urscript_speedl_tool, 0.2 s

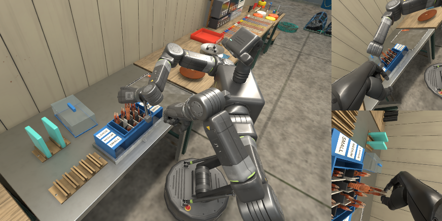R -146 627 743, -14 64 76, -99 -3 -16, 4, tips 16 33 124, 16 59 126, 7 44 68, -10 42 60, -22 41 54. L 84 517 475, 0 100 0, 57 0 -82, 9, tips 15 -30 124, 16 -65 126, 6 -43 74, -10 -40 66, -21 -40 59. Base. Camera 1753, 5 68 73, 100 -7 0

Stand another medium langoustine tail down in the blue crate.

speedl(in_tool([0.136, -0.003, 0.108, -0.02, 0.03, 0.01]), a=5) # right
rq_move(255) # right
set_thumb([0.000, 0.000, 0.000]) # right
set_index([0.000, 0.000, 0.000]) # right
set_middle([0.000, 0.000, 0.000]) # right
set_ring([0.000, 0.000, 0.000]) # right
set_little([0.000, 0.000, 0.000]) # right
speedl(in_tool([0.000, 0.000, 0.000, 0.00, 0.00, 0.00]), a=5) # left
rq_move(230) # left
set_thumb([0.000, 0.000, 0.000]) # left
set_index([0.000, 0.000, 0.000]) # left
set_middle([0.000, 0.000, 0.000]) # left
set_ring([0.000, 0.000, 0.000]) # left
set_little([0.000, 0.000, 0.000]) # left
set_base([0.000, 0.000, 0.00])
